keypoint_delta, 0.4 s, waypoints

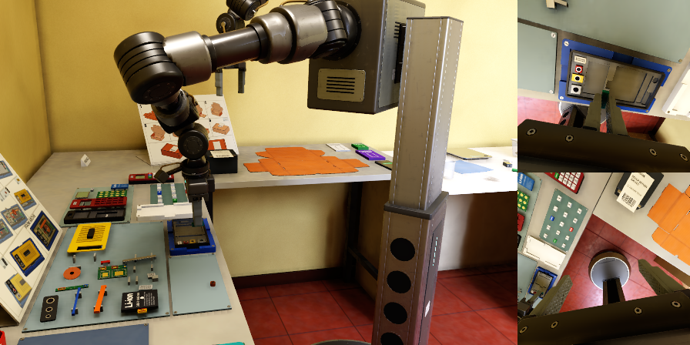R -91 141 1510, 0 100 0, 54 0 84, 110. L -148 421 1064, 1 99 11, -24 -11 96, 10. Base. Camera 476, 0 27 96, 100 -2 0

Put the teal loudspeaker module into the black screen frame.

R501499499 L478506577505497512500498532 B500500500
